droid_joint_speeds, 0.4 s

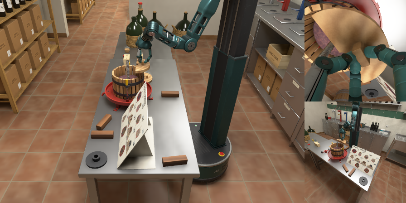R joints 2 19 105 -44 -104 -114, 496 -98 302, 12 -6 -99, -10 99 -7, 8, tips 0 -5 152, 21 12 152, -6 4 152. Torso joints 829. Base. Camera 1027 1249 982, -34 -75 -57, -92 40 2

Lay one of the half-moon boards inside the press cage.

[0.15, 0.12, -0.26, 0.11, 0.19, -0.01, 1.00, 0.000, 0.000, 0.000, 0.000, 0.000, 0.000, 0.000, 0.000, 0.000, 0.000, 0.000, 0.000, 0.000]
